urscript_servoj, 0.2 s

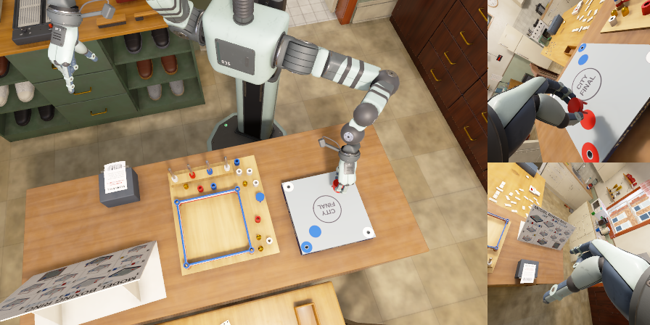R joints 156 0 18 35 74 -74 -64, 519 -216 534, 0 0 -100, 100 0 0, 61, tips 13 -11 103, 13 89 104, 5 36 63, -8 34 55. L joints 131 107 69 125 83 24 -53, 363 478 102, 1 1 -100, -92 -40 -1, 26, tips 12 -19 104, 20 -58 105, 5 -58 105, -8 -36 47. Torso joints 756. Base. Camera 829 333 1137, -37 -16 -92, -38 92 -1
servoj([2.7292, -0.0086, 0.3137, 0.6109, 1.2964, -1.2927, -1.1214]) # right
rq_move(63) # right
set_thumb([0.013, -0.011, 0.103]) # right
set_index([0.013, 0.089, 0.104]) # right
set_middle([0.005, 0.036, 0.063]) # right
set_ring([-0.008, 0.034, 0.055]) # right
servoj([2.2931, 1.8757, 1.2010, 2.1815, 1.4468, 0.4148, -0.9247]) # left
rq_move(174) # left
set_thumb([0.012, -0.019, 0.104]) # left
set_index([0.020, -0.058, 0.105]) # left
set_middle([0.005, -0.058, 0.105]) # left
set_ring([-0.008, -0.036, 0.047]) # left
set_torso([0.756])
set_base([0.000, 0.000, 0.0000])

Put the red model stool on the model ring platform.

servoj([2.7276, -0.0068, 0.3176, 0.6106, 1.2996, -1.2882, -1.1239]) # right
rq_move(62) # right
set_thumb([0.013, -0.010, 0.103]) # right
set_middle([0.005, 0.037, 0.063]) # right
set_ring([-0.008, 0.033, 0.056]) # right
servoj([2.1655, 1.9461, 1.2536, 2.1811, 1.3606, 0.4443, -0.9794]) # left
rq_move(220) # left
set_thumb([0.013, -0.030, 0.102]) # left
set_index([0.019, -0.052, 0.104]) # left
set_middle([0.005, -0.053, 0.103]) # left
set_base([0.000, 0.000, 0.0001])
